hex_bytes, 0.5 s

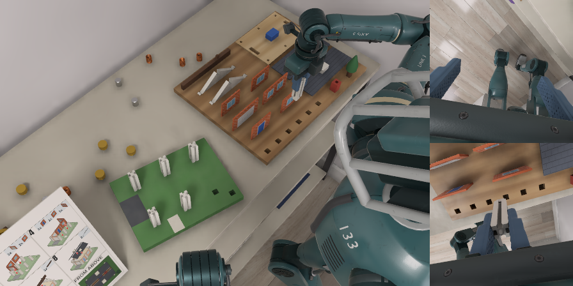R 231 935 787, 0 100 0, 74 0 67, 19. L -20 853 188, 0 100 0, 18 0 98, 110. Base. Camera 1114, 0 84 54, 100 0 0

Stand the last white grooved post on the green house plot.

8182328128087F48E4FEE800800800800800800000800800800
